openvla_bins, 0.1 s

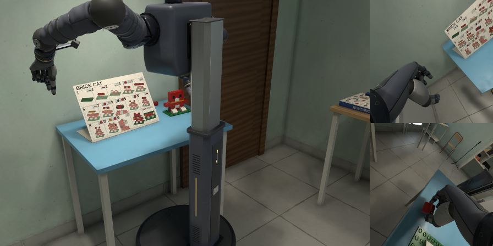R 78 -93 1983, 1 92 39, 68 28 -68, 15, tips 15 26 124, 15 69 125, 6 44 73, -10 40 64, -21 39 58. L -496 -127 1208, 1 92 39, 58 31 -75, 31, tips 15 -15 124, 15 -78 125, 6 -43 74, -10 -40 66, -21 -40 59. Base. Camera 722, -1 -92 -39

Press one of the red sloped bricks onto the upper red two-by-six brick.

122 114 123 128 130 129 0 128 128 128 128 128 128 128 128 127 128 128 127 129 128 127 128 128 128 128 128 128 82 128 128 128 128 128 128 128 128 128 128 128 128 128 128 128 128 128 128
